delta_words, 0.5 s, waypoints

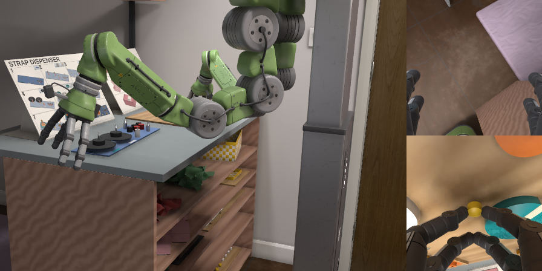R -22 405 2096, -24 88 41, -87 -1 -49, 14, tips 19 -14 147, 18 16 147, -18 4 146, -18 -7 146. L -323 316 1074, -38 91 -17, -56 -8 83, 126, tips 18 74 147, 18 -74 147, -18 -74 147, -18 74 147. Base. Camera 449, 1 24 97, 100 -3 0

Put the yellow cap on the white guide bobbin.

R left 48 up 29 near 83 ccw 12 close 14t500511495i500484493m500484491r500515492 L right 0 B500500500
